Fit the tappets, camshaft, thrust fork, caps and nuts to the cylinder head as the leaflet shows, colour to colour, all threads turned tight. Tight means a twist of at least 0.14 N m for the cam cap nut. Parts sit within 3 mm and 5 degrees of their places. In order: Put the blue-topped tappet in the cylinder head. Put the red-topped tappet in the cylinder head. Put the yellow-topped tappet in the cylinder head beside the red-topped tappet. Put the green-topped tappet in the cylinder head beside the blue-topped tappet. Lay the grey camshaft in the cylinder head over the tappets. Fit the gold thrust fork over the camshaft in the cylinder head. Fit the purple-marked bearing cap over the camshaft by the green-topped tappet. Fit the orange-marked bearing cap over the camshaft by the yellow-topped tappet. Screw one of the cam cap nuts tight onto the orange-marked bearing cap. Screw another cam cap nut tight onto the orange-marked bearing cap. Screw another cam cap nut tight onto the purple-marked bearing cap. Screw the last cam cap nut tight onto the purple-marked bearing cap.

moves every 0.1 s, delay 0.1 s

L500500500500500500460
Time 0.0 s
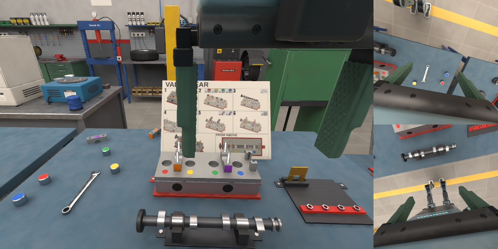C526 R517523283500600500600500500110e587498273 L415537301500600501400500500110e377498235 E500526

R508505500 L495504492500502500460
R520511500 L488511481500505500460
R532517500 L481518470500508500465
R539522500e539518494 L477521463499509500500
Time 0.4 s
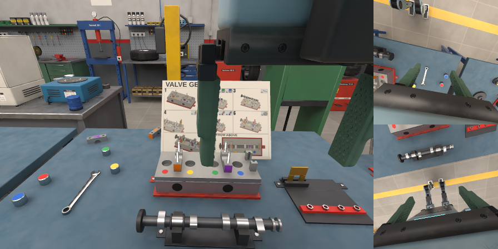C526 R523526283500600500600500500110e591500273 L411540296500600501400500504066e374501232 E500526

R543524501500501500500e542520490 L475523460499510500500
R543524501e541523488 L474523459499511500500
R534520501e530519490 L479519467499509500500
R521512500 L487511480499505500500
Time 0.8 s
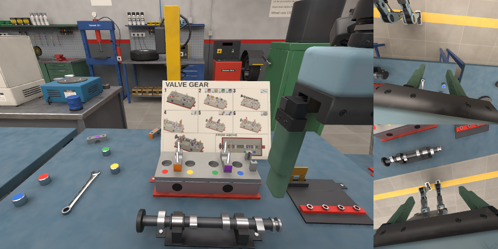C526 R539535284499600500600501499110e608509269 L402549281500600501402500518052e361520220 E500526

R512506500 L492506489499503501500
R509505500 L494505492499502501500
R509505500 L495505492500502500500
R509505501 L494505491500502500500e497514496
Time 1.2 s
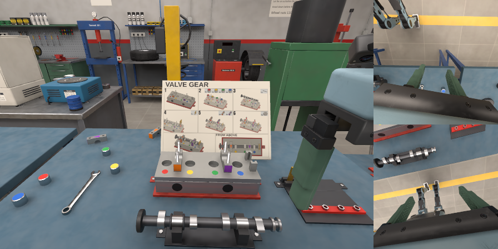C526 R546539283499600500600501499110e615513267 L397553274500600500403500524052e357531218 E500526

R509505500 L494505491499502500500e497510492
R510505500 L494505491499502500500e499504490
R510505500 L495505491500503500500e499504488
R509506500 L495506492500503500500e499504488
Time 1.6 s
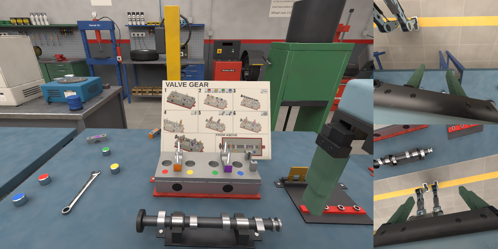C526 R550541284500600500600500499110e618516265 L394555270500600500404500527052e356536215 E500526

R510506500 L493507493500504500500e500503489
R510506501 L492507494500504500500e500500485
R510506501500501499500 L493508493500504500500e502494481
R510506500 L493508492500504500500e504489478
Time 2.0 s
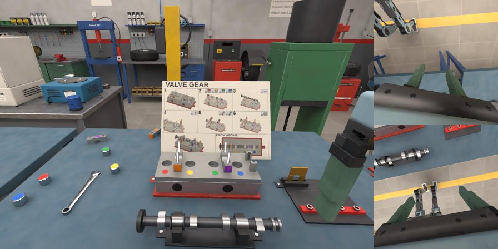C526 R554544284500600500600500499110e622519263 L392558268500600500405500532052e356537209 E500526

R511505499 L492508493500504500500e504489477
R511505500 L492508494500504500500e505488479
R511506501 L493508494500504500500e506487480
R513508501 L492510497500506500500e506488483
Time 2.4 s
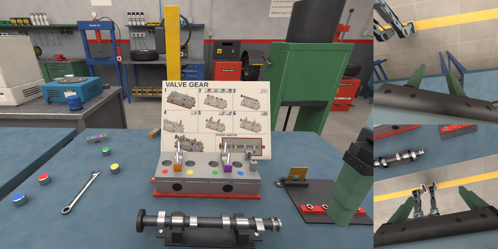C526 R559546284500600500600500498110e625521261 L389561265500600500407500537052e357533199 E500526

R525514500 L487520510500512500500e503491495
R537521500 L484528525500517500500e496506515
R542524502500501501500 L490525538500517500500e489528540
R539522502 L497519546500514500500e488546557
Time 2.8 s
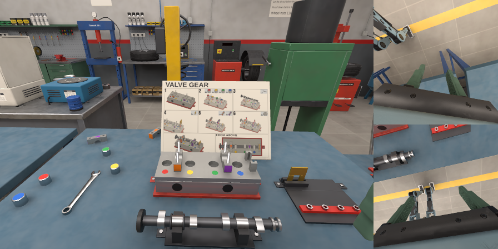C526 R569552284500600500600500498110e633528254 L384569269500600500415500552052e358531198 E500526

R529516501 L501514545500510500500
R519511500 L502511541500508500500e500550557
R512507500 L502509541500508501500e506534550
R506503500 L503508546501509501500e510517547
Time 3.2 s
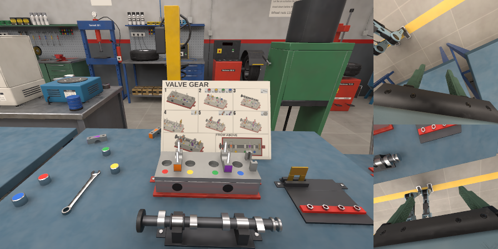C526 R582560284499600500600501497110e640536244 L383576287501600499425501566052e355551222 E500526

R502501500 L503510549501510501500e513511545
L503512551500510500500e515506543
L503512552500510500500e517499542
L503511553501510500500e518494539
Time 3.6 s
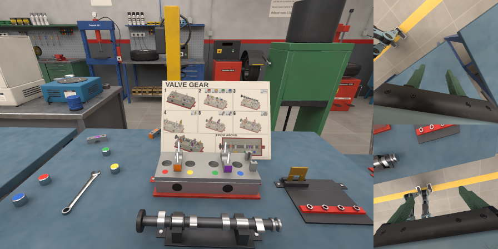C526 R584561284500600500600500497110e641536242 L384580310501600499437501577052e360557242 E500526

L503512552501510500500e519489536
L503513552501510501500e523490538
L502515546501509501500
L501521530501506500500
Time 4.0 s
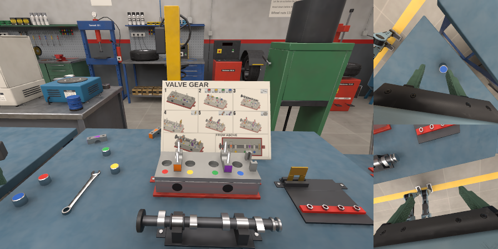C526 R584561284500600500600500497110e640536243 L385585333500600499449501586052e369553259 E500526

L500523515501503500500
L500515505
L500505501
hold
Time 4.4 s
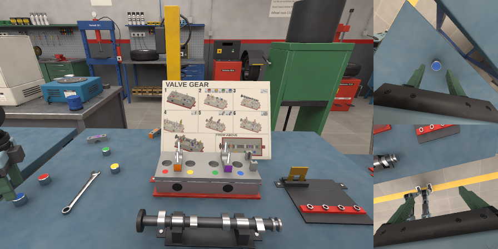C526 R584561284500600500600500497110e641536243 L386592339500600500453500588052e374555265 E500526

hold
L499509500
L498518500
L498519500
L499515500
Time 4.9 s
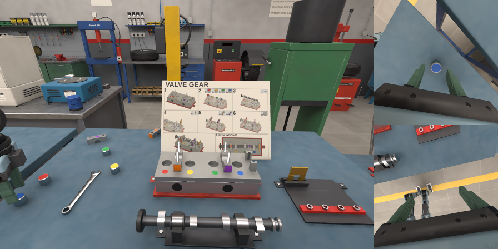C526 R584561284500600500600500497110e640536243 L385596339500600500453500588052e374557264 E500526

L500508499
hold
hold
hold
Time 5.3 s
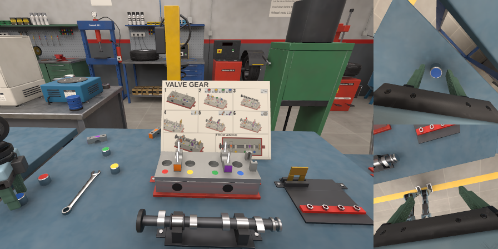C526 R584561284500600500600500497110e640536242 L385600339500600500453500588052e373559263 E500526

L500500501500500500460
L500500501500500500460
L501500500500500500460
L500500500500500500465
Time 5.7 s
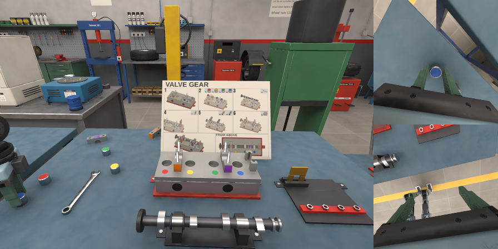C526 R584561284500600500600500497110e640536242 L385600339500600500453500588030e373559264 E500526

L500500500
hold
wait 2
L500487500
L500473500
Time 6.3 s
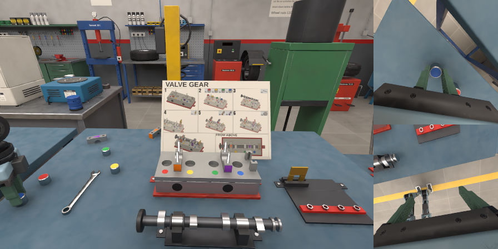C526 R584561284500600500600500497110e640536242 L385600339500600500453500588029e373559264 E500526

L500463500
L500461500
L500466500e503483504
L500477500
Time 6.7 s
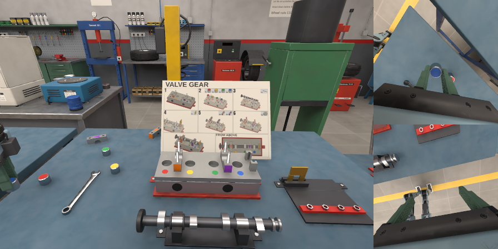C526 R584561284500600500600500497110e640536243 L385584339500600500453500588029e374554265 E500526

L500488500
hold
hold
hold
B502502497
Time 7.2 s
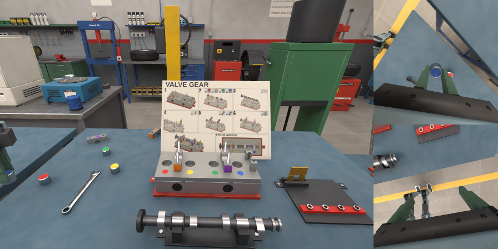C526 R584561284500600500600500497110e640536242 L385580339500600500453500588029e375550266 E500526

B508506489
B517513476
B527520464
B534525454
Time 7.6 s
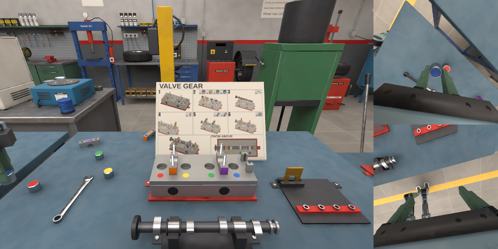C526 R584561284499600500600501497110e640537243 L385580339500600501453499588029e374550267 E500526

B539528447
B543530442
B544531440
B543531442
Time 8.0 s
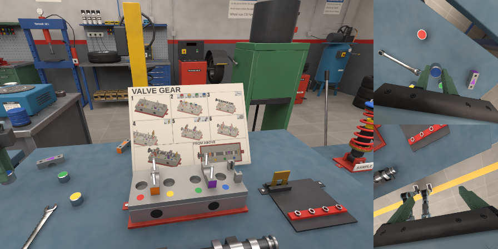C526 R584561284500600500600500497110e641536244 L385580339500600500453500588029e375550261 E500526

B540529446
B535525453
B528520462
B519514473
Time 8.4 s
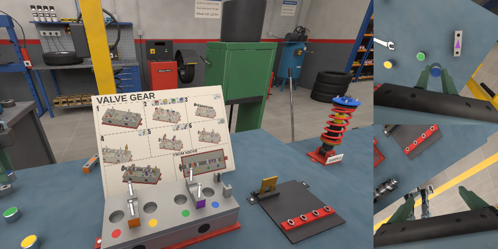C527 R584561284500600500600500497110e641536242 L385580339500600500453500588029e376550263 E500526

B510508485
L501498498
hold
hold
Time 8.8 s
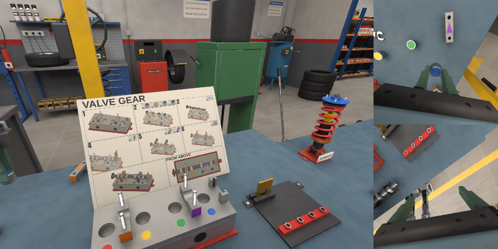C527 R584561284500600500600500497110e641536242 L385580339500600500453500588029e375550266 E500526

hold
hold
hold
hold
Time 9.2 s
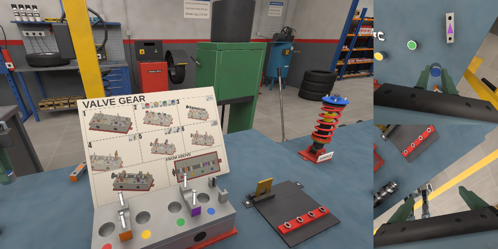C526 R584561284500600500600500497110e640536242 L385580339500600500453500588029e375550266 E500526

E501502
E506519
E514548
E523576
E527589
E524580
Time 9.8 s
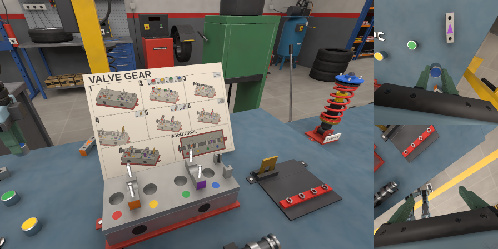C535 R586557281500600500600500492110e641533237 L390577345500600500457500590029e377547273 E503535

E516552
hold
hold
hold
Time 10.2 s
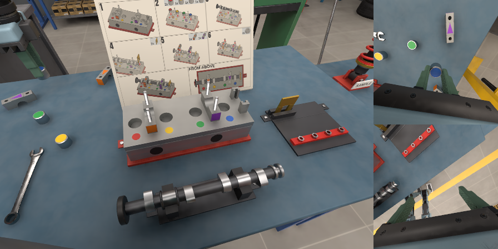C551 R590552277500600500599500485110e641527228 L400571356500600500464500593029e381541285 E507550

hold
hold
hold
R488504505500506500460 L515496497e500494499
R474508511500512500460 L532493493500501500500e502489501
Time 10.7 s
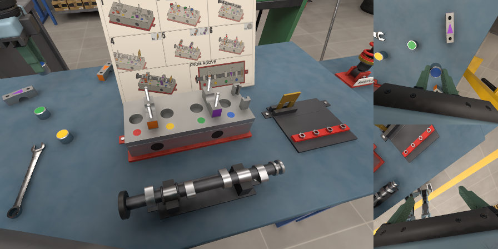C552 R591551276500600500599500484110e641527228 L401571357500600500465500594029e381541286 E508551

R464512514500515500460 L544491491e506489504
R460513515500517500462 L549490489500501500500e509486507
R458513512500519500500 L551489488500502500500e513486510
R457513510500519500500 L551488488e515485511
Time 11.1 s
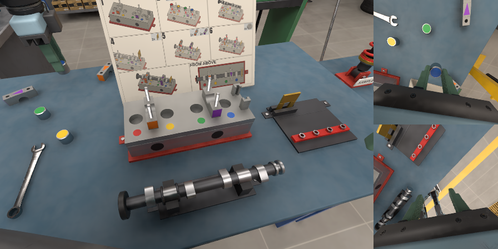C552 R574556283500600500592500460056e636523240 L421567352499600500466499594029e384535288 E508551

R456513507501519501500 L552488489500501499500e518483510
R456514504501519501500 L552489489500501499500e521485512
R456513501500519501500 L552490489500502499500e523485512
R456512499500519500500 L552489488500502500500e526484512
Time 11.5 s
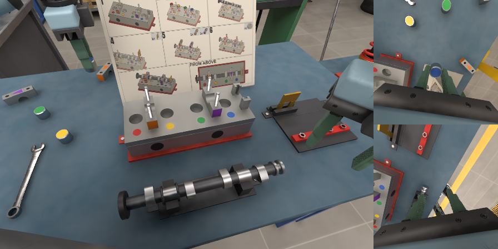C552 R558561285500600500579500439054e627519255 L440562348500600500468499595029e391529293 E508551

R455512497500519500500 L551488489e528487512
R455513495500519501500 L551490489500501500500e533491514
R455513495500519501500 L552489489500502499500e535491513
R455513495500519501500 L552489488e536486510
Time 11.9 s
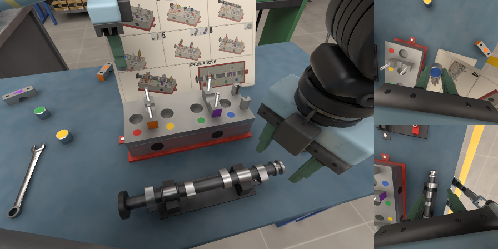C552 R536568284500600500556500417054e613515268 L465557343500600500470500595029e404523298 E508551

R455513495500519501500 L551489488500501500500e537480506
R456513495500518500500 L551489489500502500500e539484505
R463511496500515500500 L552489489e542487504
R473508497500511501500 L552489489
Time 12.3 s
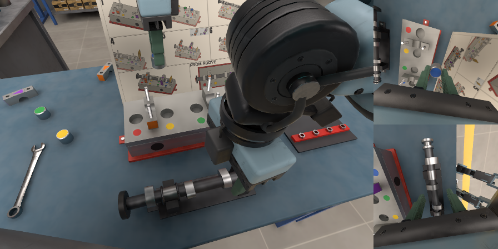C552 R517573282501600500532499405054e595512279 L488553338500600500473500596029e420517302 E508551

R486504498501506501500 L552489489501501500500
L552490488501502500500
R499500500 L552493488500502500500
L549499489e546498493
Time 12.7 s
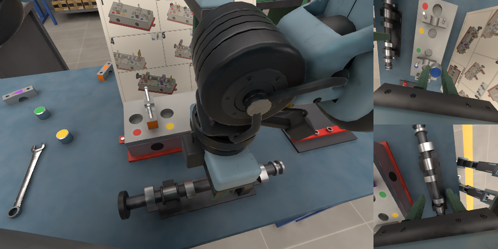C552 R511575281500600500524500403054e587511281 L510548333499600500475500597029e440513302 E508551

L537519492500501499500e530506497
L523537495e514516503
L509541498e501519506
L502532499
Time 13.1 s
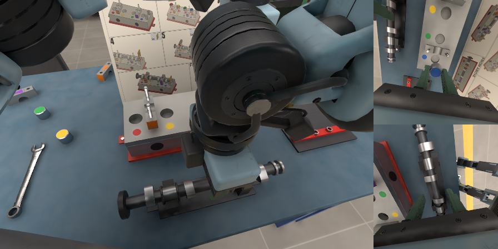C552 R511575281500600500524500403054e587511281 L525558330500600500476500597029e454516301 E508551

L499518500
L500507500
hold
hold
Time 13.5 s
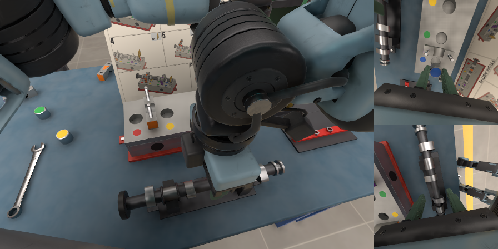C552 R511575281500600500524500403054e587511281 L525565330500600500476500597029e453521303 E508551

hold
L499512499
L498523498
L498524499
L499518500
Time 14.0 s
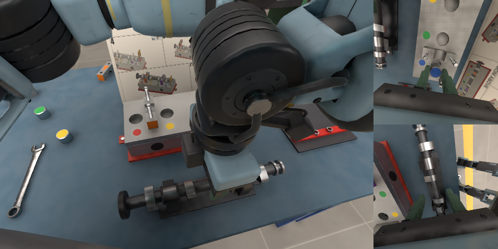C552 R511575281500600500524500403054e587511281 L524571329500600500476500597029e452523304 E508551

L500515499
L500512499
L500507500
hold
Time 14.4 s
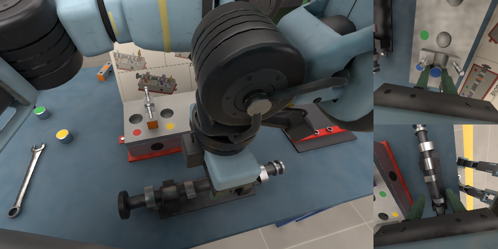C552 R511575281500600500524500403054e587511281 L524577329500600500476500597029e451527305 E508551

hold
L500502500500501500523
hold
hold
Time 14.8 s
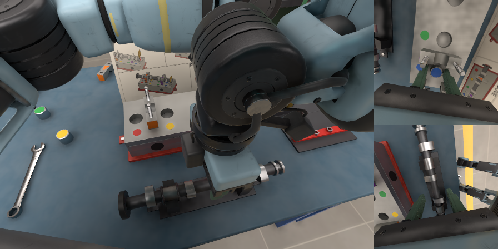C552 R511575281500600501524501403054e587511281 L524577329500600500477500597045e451527305 E508551

hold
L500494502
L500478502e503486497
L499461500e503477495
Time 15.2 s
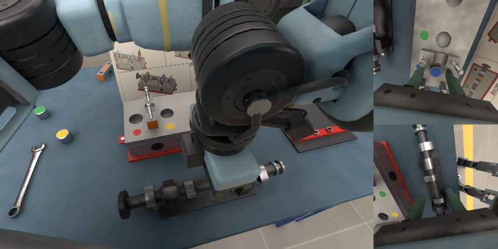C552 R511575281500600500524500403054e587511281 L524576329500600500476500597052e451527305 E508551

L496451498e501474494
L486453496e490475495
L473461493500501500500
R500500500 L460475490500502501500
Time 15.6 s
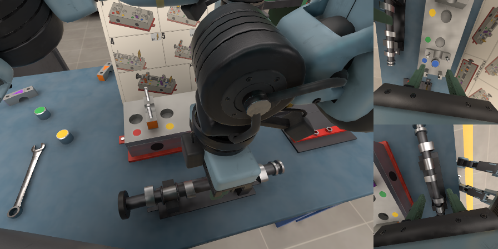C552 R511575281500600500524500403054e587511281 L520556328500600500477500597052e450517302 E508551

L453491487500503500500
L450504486499503500500
L449510486499502500500e446505497
L449511486499502500500
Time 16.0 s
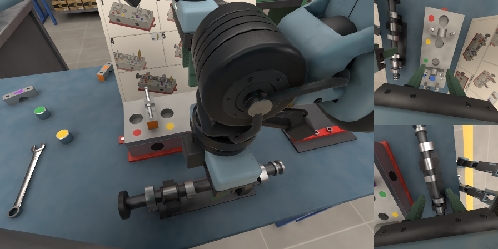C552 R511575281500600500524500403054e588511281 L500553322500600500481500598052e430515303 E508551

L449511485499503500500
L449511485499503501500
L449511486500503501500
L449512486e451511480
